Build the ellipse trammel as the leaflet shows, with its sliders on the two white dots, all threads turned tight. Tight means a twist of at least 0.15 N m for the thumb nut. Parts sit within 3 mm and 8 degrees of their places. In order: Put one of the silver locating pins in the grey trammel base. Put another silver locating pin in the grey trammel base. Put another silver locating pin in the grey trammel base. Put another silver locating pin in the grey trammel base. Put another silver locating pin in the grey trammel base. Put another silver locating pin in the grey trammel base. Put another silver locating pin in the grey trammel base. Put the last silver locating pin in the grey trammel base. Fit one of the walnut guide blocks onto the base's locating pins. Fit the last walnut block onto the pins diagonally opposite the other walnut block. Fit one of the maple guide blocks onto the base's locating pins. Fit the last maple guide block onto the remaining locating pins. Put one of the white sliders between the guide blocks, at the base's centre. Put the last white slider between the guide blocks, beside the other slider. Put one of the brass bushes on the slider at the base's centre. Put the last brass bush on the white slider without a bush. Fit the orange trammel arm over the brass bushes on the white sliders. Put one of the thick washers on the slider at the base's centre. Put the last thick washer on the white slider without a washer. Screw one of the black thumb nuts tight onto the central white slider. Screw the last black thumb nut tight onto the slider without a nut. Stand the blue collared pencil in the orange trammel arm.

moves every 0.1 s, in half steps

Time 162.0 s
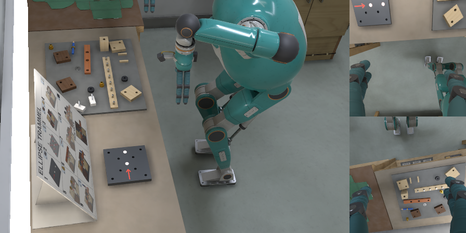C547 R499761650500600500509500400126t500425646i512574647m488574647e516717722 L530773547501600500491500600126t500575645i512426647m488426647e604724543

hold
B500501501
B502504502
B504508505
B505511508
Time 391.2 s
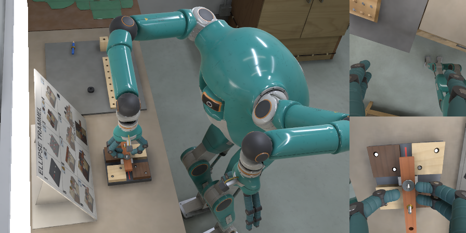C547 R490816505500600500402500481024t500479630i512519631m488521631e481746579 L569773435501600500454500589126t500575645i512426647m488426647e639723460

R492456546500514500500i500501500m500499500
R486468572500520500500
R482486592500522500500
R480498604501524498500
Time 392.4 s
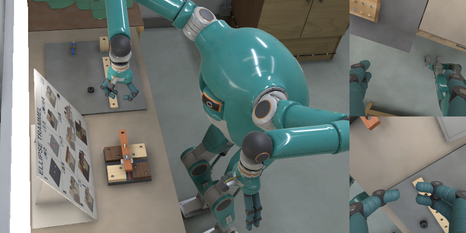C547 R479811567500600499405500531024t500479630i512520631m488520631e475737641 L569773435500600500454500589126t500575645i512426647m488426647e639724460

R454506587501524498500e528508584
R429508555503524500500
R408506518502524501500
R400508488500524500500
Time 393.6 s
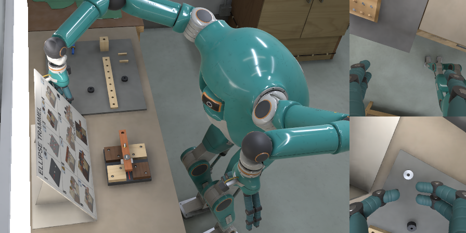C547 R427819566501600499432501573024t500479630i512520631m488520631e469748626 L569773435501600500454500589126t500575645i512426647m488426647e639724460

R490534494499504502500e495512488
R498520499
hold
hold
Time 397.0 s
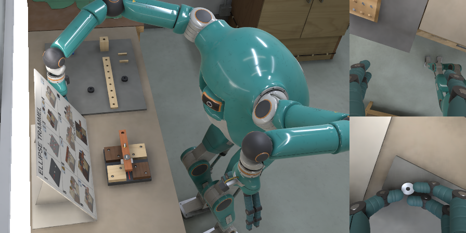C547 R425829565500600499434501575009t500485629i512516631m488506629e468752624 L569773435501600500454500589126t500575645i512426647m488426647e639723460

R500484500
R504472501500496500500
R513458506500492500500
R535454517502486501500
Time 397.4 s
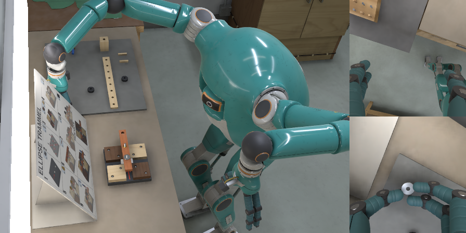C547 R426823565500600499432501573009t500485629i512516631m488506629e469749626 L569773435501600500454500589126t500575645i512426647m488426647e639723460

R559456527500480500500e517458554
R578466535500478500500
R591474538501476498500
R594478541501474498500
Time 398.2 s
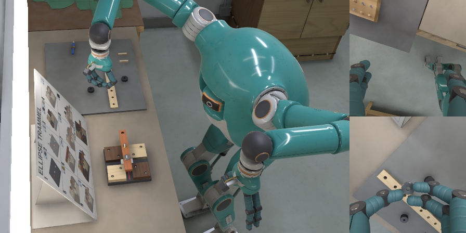C547 R464811580500600499410501544009t500485629i512516631m488506629e479739653 L569773435501600500454500589126t500575645i512426647m488426647e639724460

R587478475501474498500
R566480441501474498500
R542482415501474498500
R527484402500476497500
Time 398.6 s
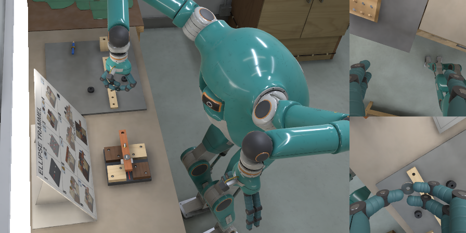C547 R478806568500600499403500526009t500485629i512516631m488506629e476735643 L569773435501600500454500589126t500575645i512426647m488426647e639724460

R521486399500476497500e485484395
R519486398500474500500
R519484398499474502500
R519486398498476499500
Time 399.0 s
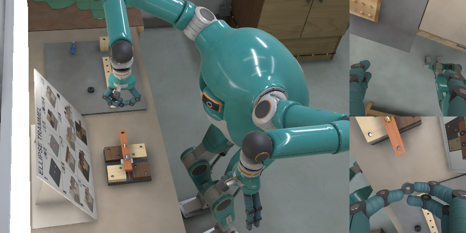C547 R483803546501600500400501507009t500485629i512516631m488506629e474733619 L569773435501600500454500589126t500575645i512426647m488426647e639724460

R518488399498476499500
R518492402498476499500i500495498m500499500e515502405
R517500409498476499500
R513516427499480502500
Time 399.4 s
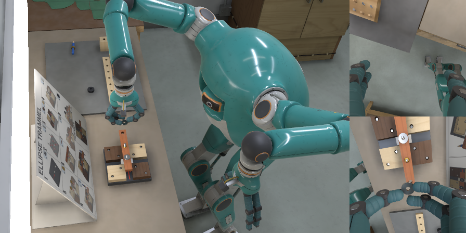C547 R487802524502600500401502488008t500485629i512516631m488505629e477734598 L569773435501600500454500589126t500575645i512426647m488426647e639724460

R509532450499484502500
R504534474
R501530493497496500500
R499518502
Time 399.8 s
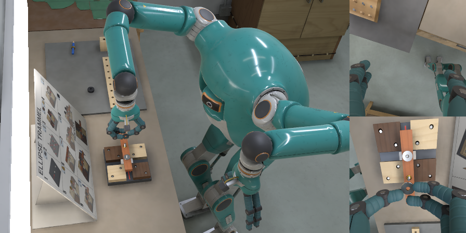C547 R488808517502600500402502480008t500485629i512516631m488505629e477739591 L569773435501600500454500589126t500575645i512426647m488426647e639724460

R499506502
hold
hold
hold
R500514500
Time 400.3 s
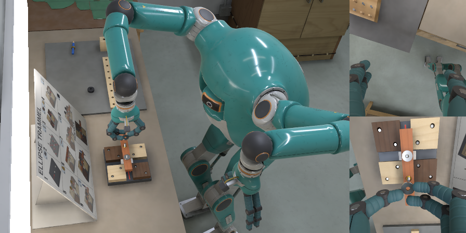C547 R488809517502600499402501480008t500485629i512516631m488505629e477739591 L569773435501600500454500589126t500575645i512426647m488426647e639724460

R498528499
R498532499
R500528500
R501516498
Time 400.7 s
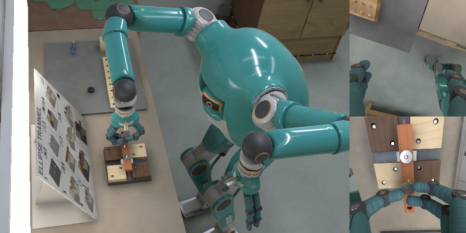C547 R488815517502600499402501480008t500485629i512516631m488505629e476743590 L569773435501600500454500589126t500575645i512426647m488426647e639724460

hold
R500500500
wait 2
R499500502
hold
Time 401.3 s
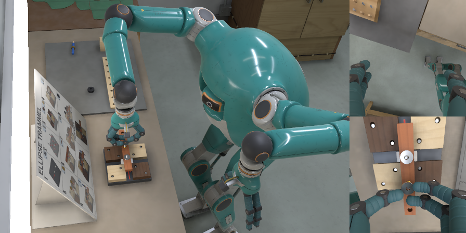C547 R488816517502600499402501480008t500485629i512516631m488505629e476743590 L569773435501600500454500589126t500575645i512426647m488426647e639724460

R499500502
hold
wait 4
R498502499
R498504499
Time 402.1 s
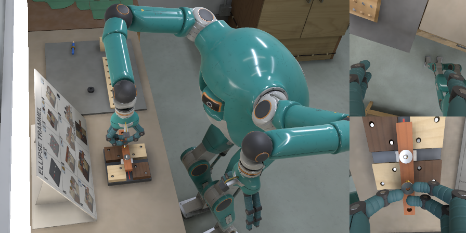C547 R487816517502600499402501480008t500485629i512516631m488505629e476743590 L569773435501600500454500589126t500575645i512426647m488426647e639724460

R500506500
R500506500
R500506500t500503499i500494497
R500504500
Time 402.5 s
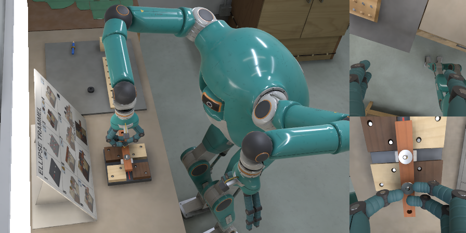C547 R487818517502600499402501480008t500484629i512516631m488505629e476744590 L569773435501600500454500589126t500575645i512426647m488426647e639724460

hold
hold
hold
hold
R500504500e504492495
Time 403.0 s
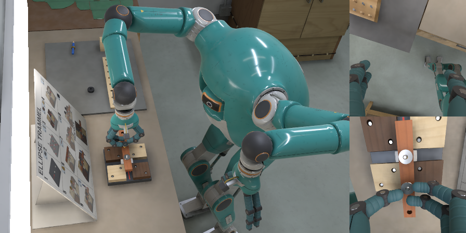C547 R488818517502600499402501480008t500484630i512515631m488505629e476744590 L569773435501600500454500589126t500575645i512426647m488426647e639724460

R502510501e502498494
R500512500
R500512500t500503499i500496498
Rt500501500i500499500
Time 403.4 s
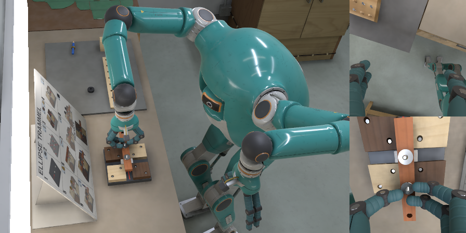C547 R488820517502600499402501480008t500484630i512515631m488505629e476744590 L569773435501600500454500589126t500575645i512426647m488426647e639724460

Rt500499500i500501500m500501500
Rt500497500i500502500m500503500
Rt500496500i500504500m500504500
Rt500495500i500505500m500505500
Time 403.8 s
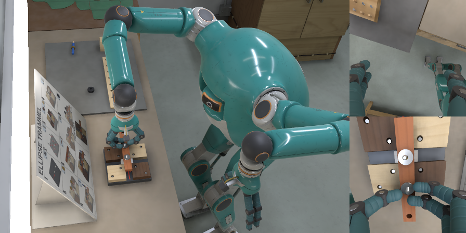C547 R488820517502600499402501480012t500482630i512517631m488507629e476744590 L569773435501600500454500589126t500575645i512426647m488426647e639724460

Rt500495500i500505500m500511501
Rt500499500i500502500m500510501
Ri500499500m500508501
hold
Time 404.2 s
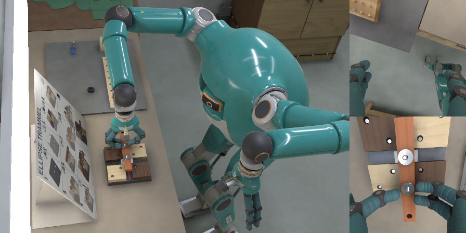C547 R488820517502600499402501480022t500479630i512521631m488517630e476744590 L569773435501600500454500589126t500575645i512426647m488426647e639724460

hold
hold
R500488500
R500476500
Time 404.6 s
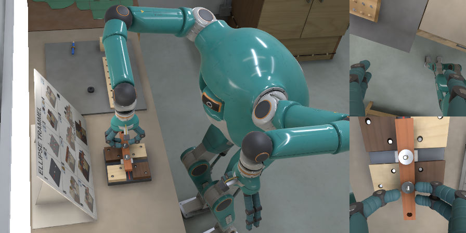C547 R488818517502600499402501480022t500480630i512519631m488519630e476744590 L569773435501600500454500589126t500575645i512426647m488426647e639724460

R500472500
R500474500
R500484500
hold
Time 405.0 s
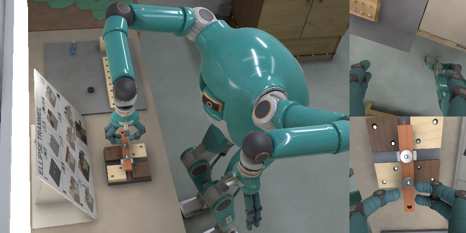C547 R488814517502600499402501480022t500480630i512519631m488519630e476742591 L569773435501600500454500589126t500575645i512426647m488426647e639724460

hold
R500500500
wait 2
Rt500498502i500502502m500503502
Rt500487511i500513511m500514511
Rt500468517i500533517m500534517
Rt500455513i500542514m500542514
Rt500460505i500537506m500537506
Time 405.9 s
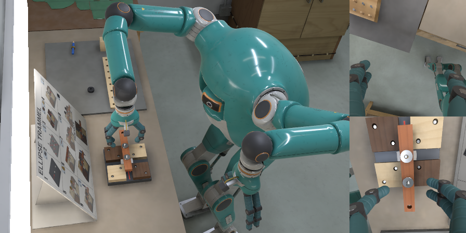C547 R488814517502600499402501480081t500450647i512549648m488549647e476742591 L569773435501600500454500589126t500575645i512426647m488426647e639724460

Ri500521500
Rt500489498i500513498m500513498
hold
hold
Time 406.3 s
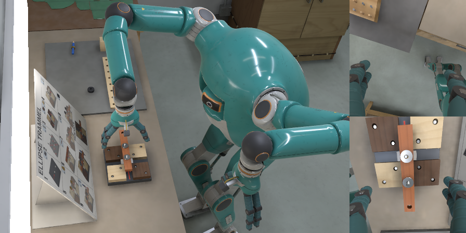C547 R488814517502600499402501480126t500426646i512572647m488572647e476742591 L569773435501600500454500589126t500575645i512426647m488426647e639724460

R499488502500496500500t500508500i500492500m500492500
R498474506500492500500t500512500i500489500m500488500
R493468515500484500500t500511499i500490499m500489499
R487470528502478501500t500509499i500491499m500490499
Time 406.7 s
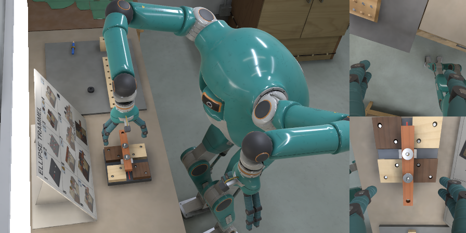C547 R487810519502600499404501473108t500436646i512563647m488562647e476740593 L569773435501600500454500589126t500575645i512426647m488426647e639724460

R477478539500474500500t500506500i500490500m500489500
R474486546500472500500t500506500i500488500m500488500e488492548
R474494549500470500500t500506500i500488500m500487500e488496548
R475498550500470500500t500507500i500489500m500488500e489498546
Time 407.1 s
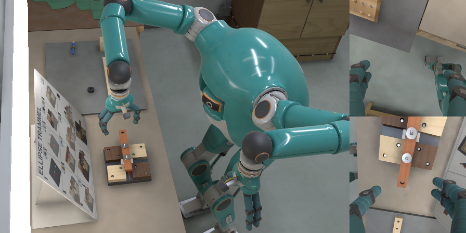C547 R482806528501600500411501454087t500444646i512550647m488548646e474738603 L569773435501600500454500589126t500575645i512426647m488426647e639724460

R474502549500472500500t500507500i500488500m500488500
R473504550502472501500t500508500i500488500m500488500
R473504550502470501500t500509500i500488500m500488500
R474504549501470498500t500509500i500488500m500488500
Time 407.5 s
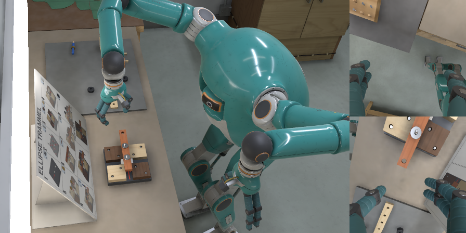C547 R476806539501600500424501435064t500453646i512536647m488534647e472739614 L569773435501600500454500589126t500575645i512426647m488426647e639724460

R474504549501472498500t500509500i500488500m500488500
R474502549500472500500t500511500i500493500m500495500
R474504549500472500500t500512500i500494500m500495500
R473504550500472500500t500512500i500496500e502502549
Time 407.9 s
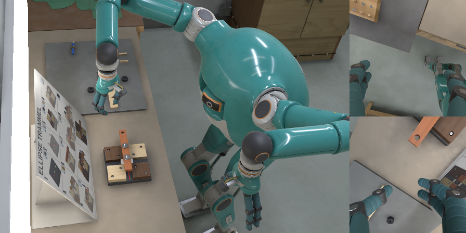C547 R470807550501600500440501420042t500466646i512526647m488525647e471742625 L569773435501600500454500589126t500575645i512426647m488426647e639724460

R474504552500470500500t500501500i500498500m500498500
R474502549500470500500t500504499i500495499m500495499
R474504549502472501500i500499500m500499500
R474504549502472501500t500506499i500497499m500498499
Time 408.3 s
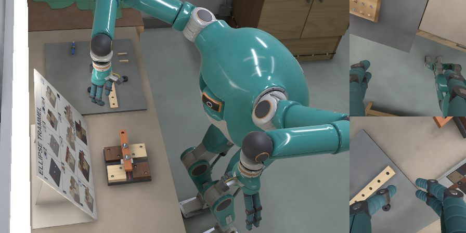C547 R464808561501600501459501409032t500472645i512521646m488521646e472743636 L569773435501600500454500589126t500575645i512426647m488426647e639724460

R474504549500472500500t500503500i500501500m500502500
R474504549500472500500t500501500i500499500m500500501
R474502549500470500500t500503499i500497499m500498499
R474504549500470500500t500501500i500501500m500500501e515498541
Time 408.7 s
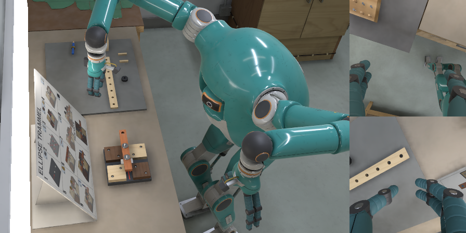C547 R459809572500600501481501402028t500475645i512521646m488521646e474745645 L569773435501600500454500589126t500575645i512426647m488426647e639724460

R474506549500472500500m500501500
R474510549500472500500t500500501
R475516547500470500500
R476522543500470500500m500501500
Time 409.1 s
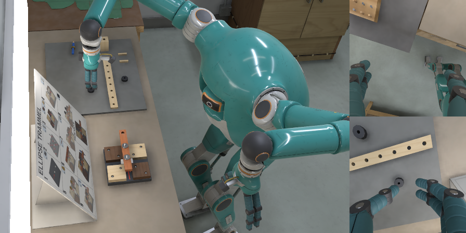C547 R453811583500600500503500400029t500476645i512522646m488522646e477746654 L569773435501600500454500589126t500575645i512426647m488426647e639724460

R481530534500474500500
R489536522500478500500
R494532510500486500500
R499526502
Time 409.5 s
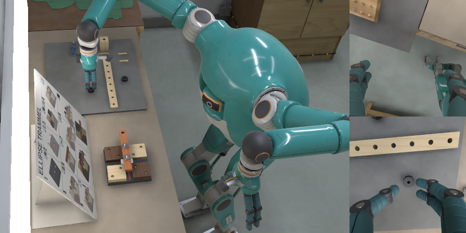C547 R450818589501600500519500402029t500476645i512522646m488522647e478748657 L569773435501600500454500589126t500575645i512426647m488426647e639724460

R500514500
hold
hold
hold
hold
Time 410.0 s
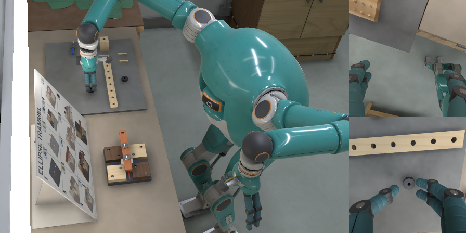C547 R450820589500600500519500402029t500476645i512522646m488522647e478749657 L569773435501600500454500589126t500575645i512426647m488426647e639724460

R501512498
R501524498
R501528498
R500522500
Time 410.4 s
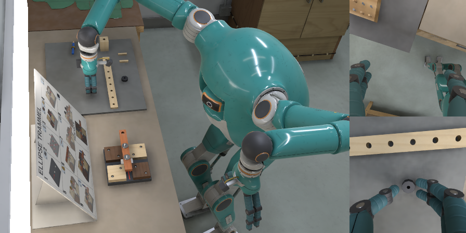C547 R450824589501600501519500402029t500476645i512522646m488522647e477750657 L569773435501600500454500589126t500575645i512426647m488426647e639724460

R500512500
hold
hold
Rt500504500i500497500m500496500
Rt500505500i500496500m500495500
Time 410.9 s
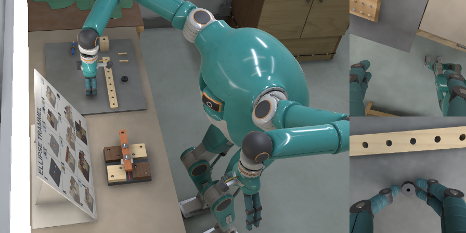C547 R450826588500600500519500402028t500477645i512522646m488522647e477751657 L569773435501600500454500589126t500575645i512426647m488426647e639724460

Rt500505500
Rt500505500i500496500m500495500
Rt500505500i500496500m500495500
Rt500501500i500499500m500495500
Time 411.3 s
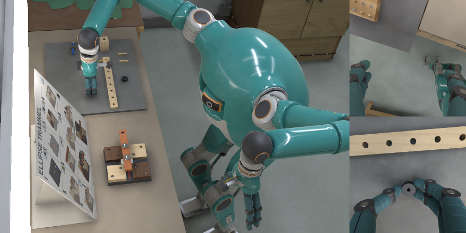C547 R450825589500600500519500402018t500482646i512518647m488517647e477751657 L569773435501600500454500589126t500575645i512426647m488426647e639724460

Rt500502499m500499499
Rt500506498i500497499m500497499
Rt500508497i500496498m500496498
Rt500506498i500496499m500496499
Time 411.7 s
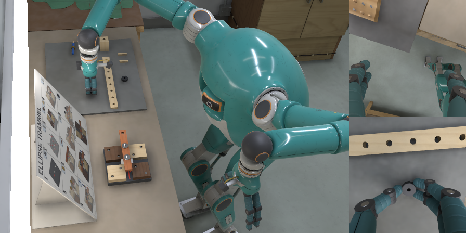C547 R450825589500600500519500402017t500483645i512518646m488517647e477751657 L569773435501600500454500589126t500575645i512426647m488426647e639724460

Ri500496499m500495498
hold
hold
R500490500
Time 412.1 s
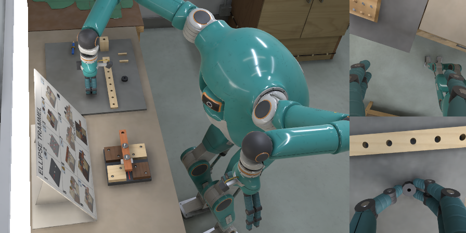C547 R450825589500600500519500402016t500483645i512517646m488516647e477751657 L569773435501600500454500589126t500575645i512426647m488426647e639724460

R500478500500496500500
R502464494499486502500
R506456487500472500500e502478494
R516454466500454500500
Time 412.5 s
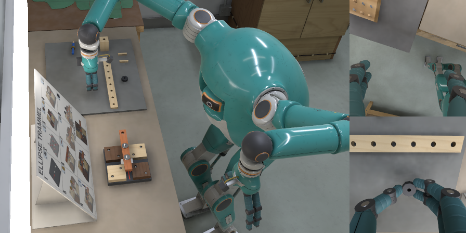C547 R451818587500600500530500405016t500483645i512517646m488516646e478748656 L569773435501600500454500589126t500575645i512426647m488426647e639724460

R525456443500438500500
R533466428501430498500
R535474422502428501500
R538478419500426500500
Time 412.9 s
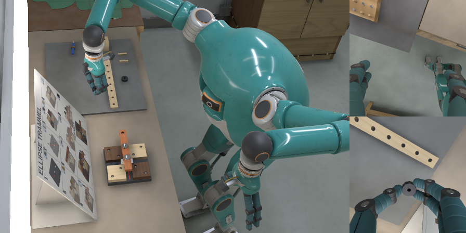C547 R457810572500600501573501432016t500483645i512517646m488516646e473746645 L569773435501600500454500589126t500575645i512426647m488426647e639724460

R538480419500426500500e483492428
R538482419500428500500e487488426
R538480419498428499500
R539480418498426499500
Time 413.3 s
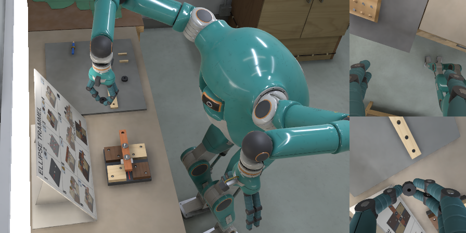C547 R466806554500600500598500481016t500483645i512517646m488516646e470745629 L569772435501600500454500589126t500575645i512426647m488426647e639723460

R538484419500426500500
R538480419500426500500
R538480419500426500500i500496499e508494417
R538482419500426500500t500506497i500495498m500494498e513492417
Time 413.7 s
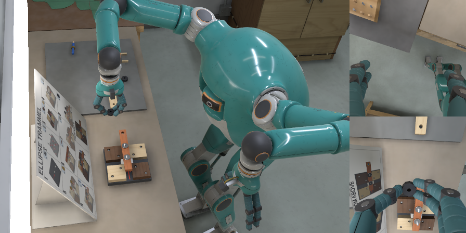C547 R474802536500600501593500537016t500483645i512517646m488516646e470745611 L569773435501600500454500589126t500575645i512426647m488426647e639724460

R538482419499428502500t500507497i500494498e517498419
R538480419497428500500t500508497e521498420
R538482419498426499500
R538486419500426500500m500493498
